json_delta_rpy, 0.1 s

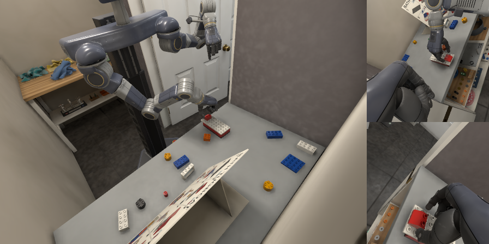R 420 110 68, 3 1 -100, 13 99 1, 25, tips 15 19 124, 15 74 125, 6 44 74, -10 41 65, -21 40 59. L 282 301 261, 1 0 -100, -77 64 0, 0, tips 21 -44 80, 17 -48 125, 6 -43 75, -10 -41 66, -23 -38 59. Base. Camera 876 -396 651, -59 44 -67, 69 72 -13

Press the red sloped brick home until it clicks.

{"right": {"position": {"x": 0.1, "y": -0.2, "z": 3.7}}}
